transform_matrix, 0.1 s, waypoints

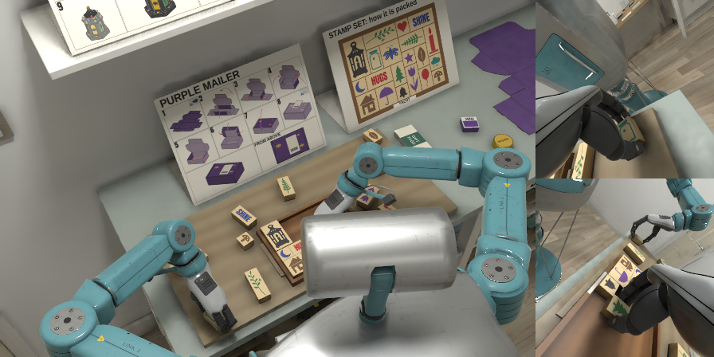R 464 -126 51, 1 1 -100, -10 99 1, 27, tips 15 22 125, 21 65 126, 4 65 126. L 377 201 45, 0 1 -100, 92 40 0, 44, tips 15 -16 124, 21 -74 125, 4 -75 125. Base. Camera -226 267 1182, 61 -22 -76, -39 -92 -5
right matrix: -0.995 -0.102 0.008 0.464 -0.102 0.995 0.006 -0.126 -0.009 0.005 -1.000 0.051; gripper: 0.027; thumb: 0.015 0.022 0.125; index: 0.021 0.065 0.126; middle: 0.004 0.065 0.126
left matrix: -0.397 0.918 0.003 0.377 0.918 0.397 0.006 0.201 0.005 0.005 -1.000 0.045; gripper: 0.044; thumb: 0.015 -0.016 0.124; index: 0.021 -0.074 0.125; middle: 0.004 -0.075 0.125
base: 0.000 0.000 0.000

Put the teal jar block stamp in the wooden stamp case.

right matrix: -0.995 -0.102 0.003 0.464 -0.102 0.995 0.017 -0.126 -0.005 0.017 -1.000 0.051; gripper: 0.029; middle: 0.004 0.067 0.126
left matrix: -0.398 0.917 -0.004 0.377 0.917 0.398 0.009 0.201 0.010 0.000 -1.000 0.045; gripper: 0.028; thumb: 0.016 -0.026 0.123; index: 0.021 -0.068 0.124; middle: 0.004 -0.070 0.124
base: 0.000 0.000 -0.001
